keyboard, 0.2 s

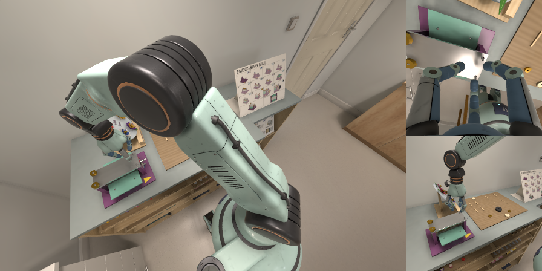R -337 529 269, 0 100 0, 95 0 31, 40, tips 0 -28 147, 24 14 147, -24 14 147. Base. Camera 691, 0 82 57, 100 0 0

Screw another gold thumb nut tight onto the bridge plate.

> d46 r2 w22 q4 x1
